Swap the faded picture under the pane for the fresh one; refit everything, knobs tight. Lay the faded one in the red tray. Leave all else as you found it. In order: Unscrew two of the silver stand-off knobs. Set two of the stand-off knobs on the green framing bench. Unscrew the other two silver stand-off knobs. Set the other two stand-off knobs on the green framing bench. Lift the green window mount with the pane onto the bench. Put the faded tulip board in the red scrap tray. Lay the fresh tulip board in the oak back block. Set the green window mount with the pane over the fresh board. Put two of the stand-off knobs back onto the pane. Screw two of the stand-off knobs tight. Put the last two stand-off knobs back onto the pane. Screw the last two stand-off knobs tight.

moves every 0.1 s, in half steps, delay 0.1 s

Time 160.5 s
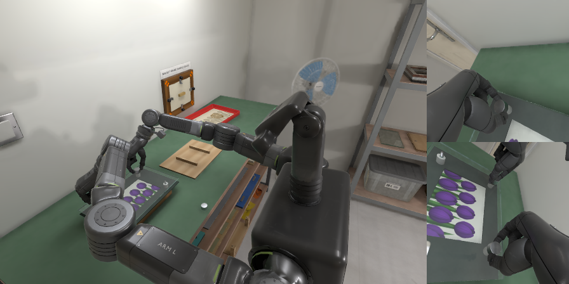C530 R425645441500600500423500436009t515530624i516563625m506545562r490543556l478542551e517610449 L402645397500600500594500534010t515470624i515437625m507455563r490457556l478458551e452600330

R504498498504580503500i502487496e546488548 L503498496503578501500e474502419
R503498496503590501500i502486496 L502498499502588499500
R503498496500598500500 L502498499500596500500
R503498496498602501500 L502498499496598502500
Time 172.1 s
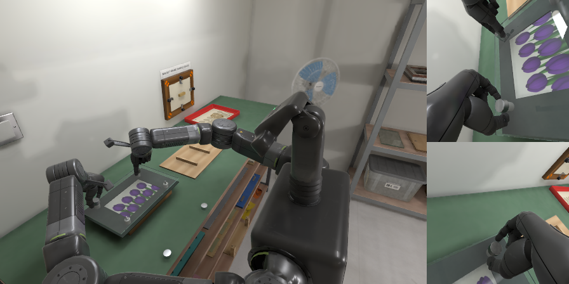C530 R425645441484599496472500596018t514524624i515571625m507543570r490540561l478540554e513604445 L402645396479598499501500400016t516474624i515431625m507456563r490459556l478458551e445610305

R498498501511400483500m500500502r500501503l500500503 L498498501507398483500i500499500m500500506r500501507l501502506
R499496498516394484500m500500502r500500502l500500502 L497496499512392480500t500501500m500500506l500501504
R500496496520392487500 L499498498517390482500t500501500m500500502r500500504l500500503
R502498495524388489500m499500502r500499501e521508523 L499496498521386484500m500500502r500500502l500500502
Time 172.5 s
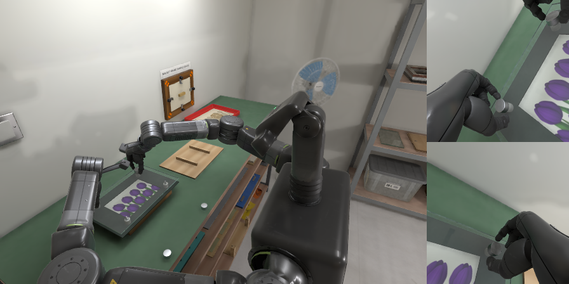C530 R425645441499600499417500555019t515524624i515571625m507543573r490541565l478540558e521604453 L402645396494600495566500425018t515476624i515430625m507457571r490460564l478461557e445606305

R502498495526386493500 L501496497525384487500m500500502r500500502
R505498497525388500500r500500501l501499501 L503498496526388493500
R506498499521390505500 L504500495523390497500m500500502l501500501
R507498501517394507500 L505500497521394500500e514498563
